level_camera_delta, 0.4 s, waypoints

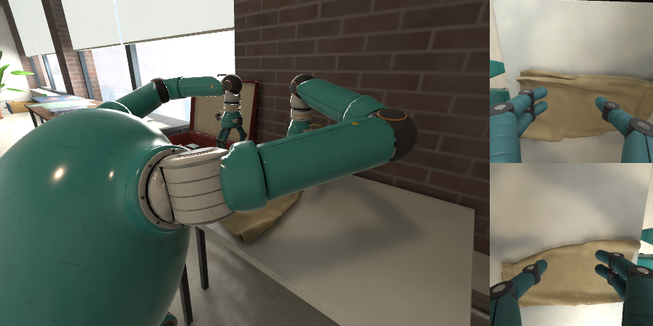R 162 291 682, 0 100 -1, -69 0 -72, 69, tips 0 -44 145, 12 42 147, -12 43 146. L -47 297 852, -1 100 0, 69 1 72, 69, tips 0 44 145, 12 -43 147, -12 -43 147. Base. Camera 552, 0 38 92, 100 0 0

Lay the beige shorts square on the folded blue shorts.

R451621530501500501501t500500500i500500500m500500500 L547617490501501499501t500500500i500500500 B500500500
